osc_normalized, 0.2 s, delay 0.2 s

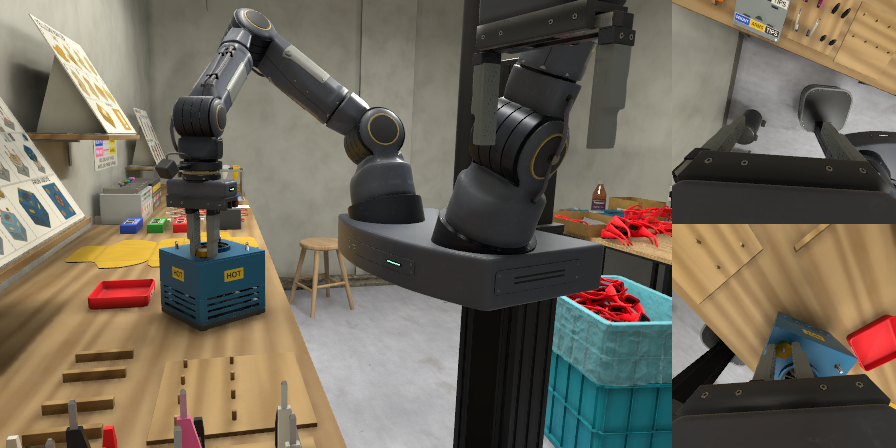R 456 -115 141, -1 -1 -100, 72 -70 0, 22. L 299 438 343, 0 0 -100, 0 -100 0, 110. Base. Camera 654 744 337, -46 -87 -17, -88 47 2

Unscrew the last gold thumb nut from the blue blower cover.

[0.004, -0.003, 0.001, 0.000, -0.004, 0.622, 0.81, 0.000, 0.000, 0.000, 0.000, 0.000, 0.000, -1.00, 0.000, 0.000, 0.000]
